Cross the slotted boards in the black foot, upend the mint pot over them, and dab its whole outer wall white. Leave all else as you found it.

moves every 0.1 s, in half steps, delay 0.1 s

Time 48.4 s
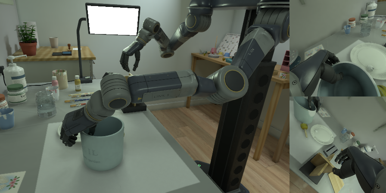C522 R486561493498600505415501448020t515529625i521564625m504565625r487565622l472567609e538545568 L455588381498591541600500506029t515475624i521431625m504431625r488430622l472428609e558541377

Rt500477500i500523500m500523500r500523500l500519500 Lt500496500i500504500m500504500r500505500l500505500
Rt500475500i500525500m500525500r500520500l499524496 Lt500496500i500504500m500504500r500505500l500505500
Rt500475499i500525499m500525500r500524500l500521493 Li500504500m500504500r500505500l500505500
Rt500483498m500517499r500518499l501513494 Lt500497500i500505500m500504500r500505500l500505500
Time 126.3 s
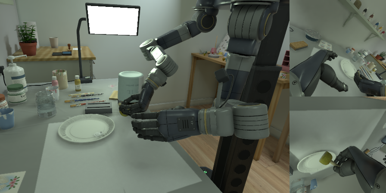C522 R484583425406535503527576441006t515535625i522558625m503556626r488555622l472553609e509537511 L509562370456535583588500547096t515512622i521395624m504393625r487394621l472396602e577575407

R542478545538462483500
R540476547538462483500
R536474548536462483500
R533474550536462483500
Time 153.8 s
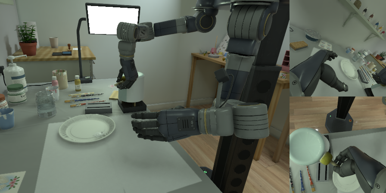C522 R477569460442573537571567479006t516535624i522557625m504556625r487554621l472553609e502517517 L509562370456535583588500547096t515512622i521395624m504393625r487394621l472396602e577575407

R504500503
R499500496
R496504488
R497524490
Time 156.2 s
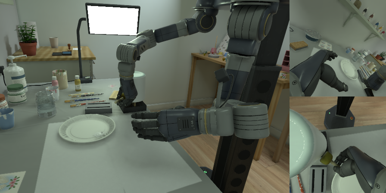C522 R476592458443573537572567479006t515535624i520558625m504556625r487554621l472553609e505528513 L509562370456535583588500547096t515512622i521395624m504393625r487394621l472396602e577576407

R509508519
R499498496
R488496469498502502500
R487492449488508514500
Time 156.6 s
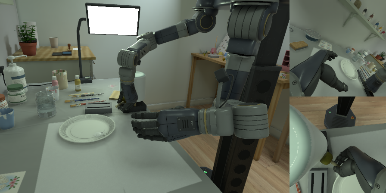C522 R476595458442573537571567479006t515535624i520558625m504556625r487554621l472553609e505529512 L509562370456535583588500547096t515512622i521395624m504393625r487394621l472396602e577576407

R493486444477518527500e499496492
R497482446470524534500
R497480446467524539500
R497482446465524539500
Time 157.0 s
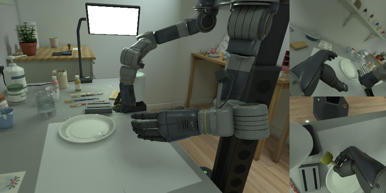C522 R474592447435568534556573462006t515535624i520558625m504556625r487554621l472553609e505528511 L509562370456535583588500547096t515512622i521395624m504393625r487394621l472396602e577575407

R493482446463526539500
R489486445463528539500
R485490447465526539500
R481492448467526539500
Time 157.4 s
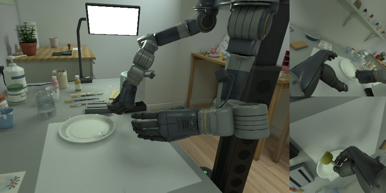C522 R471588433422554532520570431006t515535624i520558625m504556625r487554621l472553609e507533508 L509562370456535583588500547096t515512622i521395624m504393625r487394621l472396602e577575407

R477496451464528537500t502519493
R472500455465528539500
R469504460467528539500e520520453
R467508462467528539500e523518445
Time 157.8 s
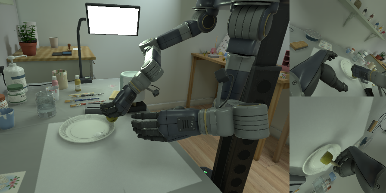C522 R465587423416540537486550415006t515535624i520558625m504556625r487554621l472553609e511538499 L509562370456535583588500547096t515512622i521395624m504393625r487394621l472396602e577575407

R465512466466528537500e526518440
R473524475474522530500
R482532486483516522500
R492536497491508511500
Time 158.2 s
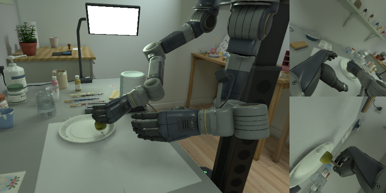C522 R459589416416530545463527411006t515535624i520558625m504556625r487554621l472553609e516541490 L509562370456535583588500547096t515512622i521395624m504393625r487394621l472396602e577575407

R498534502497502504500
R501520506
R502506504
hold
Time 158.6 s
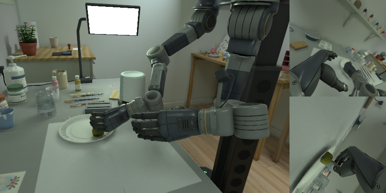C522 R458596416416527546458521412006t515535624i520558625m504556625r487554621l472553609e519543486 L509562370456535583588500547096t515512622i521395624m504393625r487394621l472396602e577575407

hold
hold
hold
hold
R502500502
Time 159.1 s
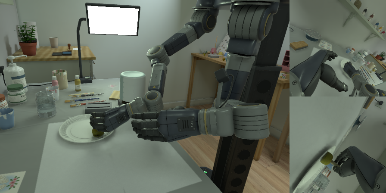C522 R458596416416527546458521412006t515535624i520558625m504556625r487554621l472553609e519543486 L509562370456535583588500547096t515512622i521395624m504393625r487394621l472396602e577575407

hold
hold
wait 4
R500480502
R501460504500498498500
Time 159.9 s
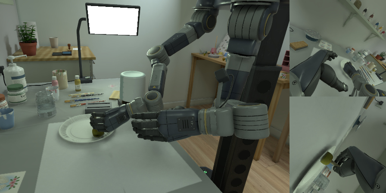C522 R458596416416527546458521412006t515535624i520558625m504556625r487554621l472553609e519543486 L509562370456535583588500547096t515512622i521395624m504393625r487394621l472396602e577575407

R496454519504490487500
R493458537509482475500
R489468558512476466500e460474596
R489480568515472462500
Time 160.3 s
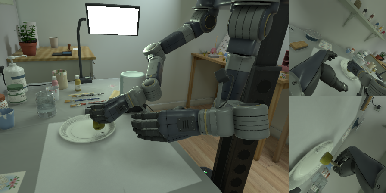C522 R457588420416536540470530409006t515535624i520558625m504556625r487554621l472553609e512539501 L509562370456534583588500547096t515512622i521395624m504393625r487394621l472396602e577575407

R491486570519474461500
R494486565521476461500
R498482563523480463500
R500478563523482463500
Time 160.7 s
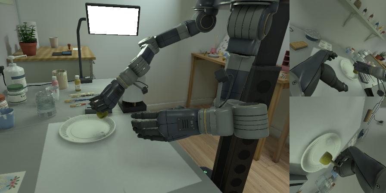C522 R455585435422555531499548412006t515535624i520558625m504556625r487554621l472553609e507531517 L509562370456535583588500547096t515512622i521395624m504393625r487394621l472396602e577575407

R502472562527484458500
R502468562531486456500
R504464560531488456500
R507462558530490454500e483452478
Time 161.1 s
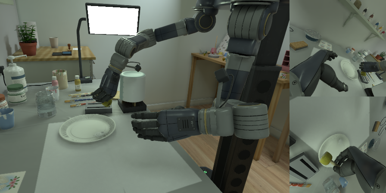C522 R456580448437569535525561425006t515535624i520558625m504556625r487554621l472553609e503522520 L509562370456535583588500547096t515512622i521395624m504393625r487394621l472396602e577575407

R511460553532494453500
R510458549533496455500
R509462541529496460500
R508470533522498467500
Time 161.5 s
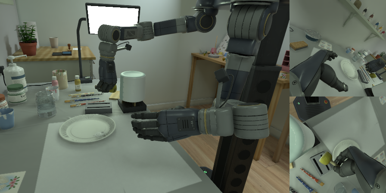C522 R458573458456577547548564440006t515535624i520558625m504556625r487554621l472553609e501515515 L509562370456535583588500547096t515512622i521395624m504393625r487394621l472396602e577575407

R507482519512500480500
R503494508505502493500
hold
hold
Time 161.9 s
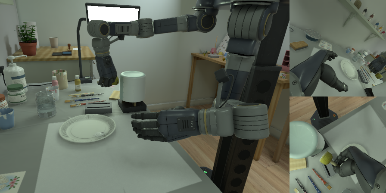C522 R459569463469578555558561447006t515535624i520558625m504556625r487554621l472553609e501512509 L509562370456535583588500547096t515512622i521395624m504393625r487394621l472396602e577575407

hold
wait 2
R502498504
hold
hold
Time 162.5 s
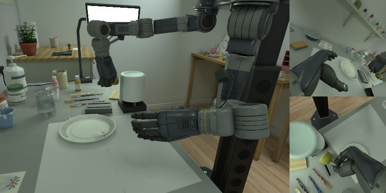C522 R459569463468577555558562447006t515535624i520558625m504556625r487554621l472553609e501512509 L509562370456535583588500547096t515512622i521395624m504393625r487394621l472396602e577575407

hold
hold
Rt501519493r500499500
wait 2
Rr501497499
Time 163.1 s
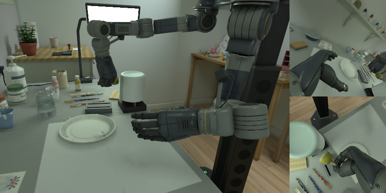C522 R459569463468577555558562447006t515535624i520558625m504556625r487555622l472553609e501512509 L509562370456535583588500547096t515512622i521395624m504393625r487394621l472396602e577575407

hold
hold
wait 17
R522498515500498500500
R540498529
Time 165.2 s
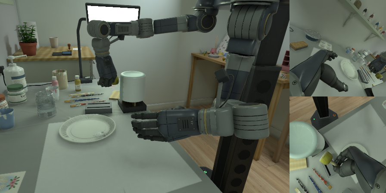C522 R460569463468577555558562447006t515535624i520558625m504556625r488554622l472553609e501512511 L509562370456535583588500547096t515512622i521395624m504393625r487394621l472396602e577575407

R538500531
R525500523e502498532
R507498505500498500500e499492504
R491502491
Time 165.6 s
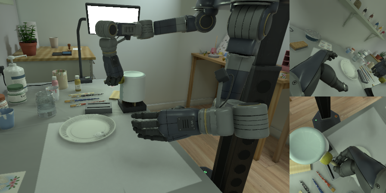C522 R466569469467577555558562447006t515535624i520558625m504556625r488554622l472553609e501513518 L509562370456535583588500547096t515512622i521395624m504393625r487394621l472396602e577575407

R491526491500500500500
R498544498
R509532509
R518508514
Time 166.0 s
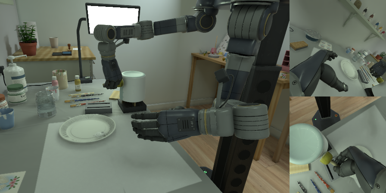C522 R464575467467577555559562448006t515535624i520558625m504556625r488554622l472553609e502516516 L509562370456535583588500547096t515512622i521395624m504393625r487394621l472396602e577575407

R507498505
R491502493
R489524491
R498544498
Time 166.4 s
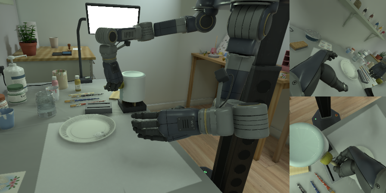C522 R465576468467577555559562448006t515535624i520558625m504556625r488554622l472553609e502516516 L509562370456535583588500547096t515512622i521395624m504393625r487394621l472396602e577575407

R509534509
R516508514
R507498505
R491502493
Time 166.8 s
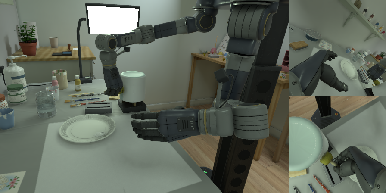C522 R466582468467577554558562448006t515535624i520558625m504556625r488554622l472553609e503520517 L509562370456535583588500547096t515512622i521395624m504393625r487394621l472396602e577575407

R489524491
R498542496e505512489
R511532509
R518508514
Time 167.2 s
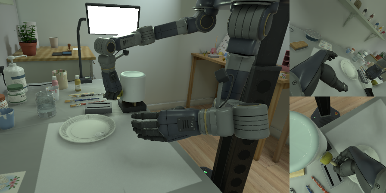C522 R464588467467577555558562448006t515535624i520558625m504556625r488554622l472553609e503522515 L509562370456535583588500547096t515512622i521395624m504393625r487394621l472396602e577575407

R505498505
R489502493
R489524491
R498544498
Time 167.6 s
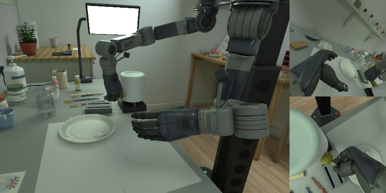C522 R464588467467577555559562448006t515535624i520558625m504556625r488554622l472553609e503522514 L509562370456535583588500547096t515512622i521395624m504393625r487394621l472396602e577575407

R511532509
R518508514
R498496500
R477496477498502502500
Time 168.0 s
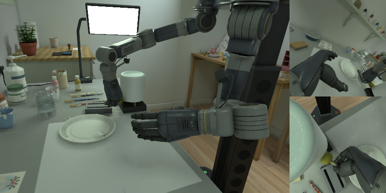C522 R465594468467577555558562447006t515535624i520558625m504556625r488554622l472553609e504525515 L509562370456535583588500547096t515512622i521395624m504393625r487394621l472396602e577575407

R478484454492506519500
R492472441485512536500e495486507
R505466433480516547500e496488519
R511468430476518551500e497494510
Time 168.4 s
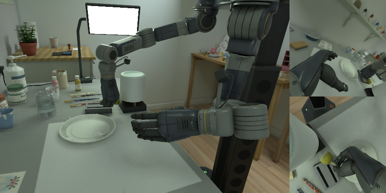C522 R461591457457574551543567439006t515535624i520558625m504556625r488554622l472553609e503523512 L509562370456535583588500547096t515512622i521395624m504393625r487394621l472396602e577575407

R509474428477518553500e500498498
R505482427477518553500e502504482
R504490425475518554500e504510469
R503494427475516554500e507514459
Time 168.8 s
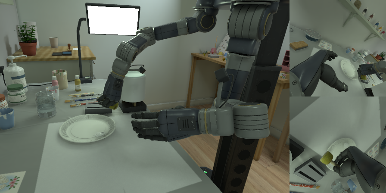C522 R462585441436561547507565424006t515535624i520558625m504556625r488554622l472553609e504523509 L509562370456535583588500547096t515512622i521395624m504393625r487394621l472396602e577575407

R499500430475516554500e512520450
R495506430472516552500
R493516432472516552500
R492524439474514552500
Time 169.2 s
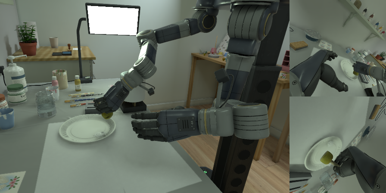C522 R460585425421542545475545414006t515535624i520558625m504556625r488554622l472553609e508529496 L509562370456535583588500547096t515512622i521395624m504393625r487394621l472396602e577575407

R492534455477512543500t502519493i500487495r500498499
R495542474484508530500
R497542492492504517500
R498536502
